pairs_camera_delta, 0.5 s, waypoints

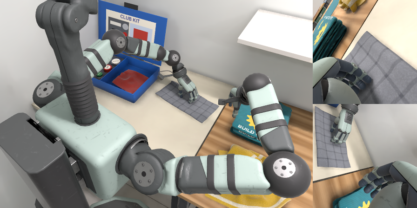R 268 18 915, 2 72 70, 5 -70 71, 39, tips 13 13 105, 18 65 106, 3 65 105, -11 65 102. L 138 -26 1219, 2 70 71, -74 -46 48, 38, tips 13 -14 105, 18 -64 105, 3 -64 105, -11 -65 102. Base. Camera 853, -1 -71 -70

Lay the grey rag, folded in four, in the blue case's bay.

R: position x=+1 y=+0 z=+1 rotation rx=+0.1 ry=+0.0 rz=+0.1 thumb thumb_x=+0 thumb_y=+0 thumb_z=+0 index index_x=+0 index_y=+0 index_z=+0 middle middle_x=+0 middle_y=+0 middle_z=+0 ring ring_x=+0 ring_y=+0 ring_z=+0 | L: position x=-1 y=+2 z=+2 rotation rx=+0.1 ry=-0.6 rz=+0.3 grip=-16 thumb thumb_x=+0 thumb_y=-9 thumb_z=+0 index index_x=+0 index_y=+8 index_z=+0 middle middle_x=+0 middle_y=+9 middle_z=+0 ring ring_x=+0 ring_y=+10 ring_z=+0
